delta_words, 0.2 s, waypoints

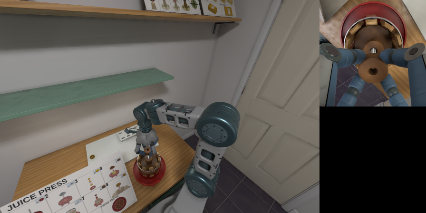R -66 554 398, 0 100 0, 77 0 63, 39, tips 0 -28 157, 28 0 157, 0 30 157, -29 0 157. Base. Camera 781, 0 55 83, 100 0 0

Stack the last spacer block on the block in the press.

R down 41 tipaway 0 close 14t500514494i477500489m500477489r521500490 B500500500
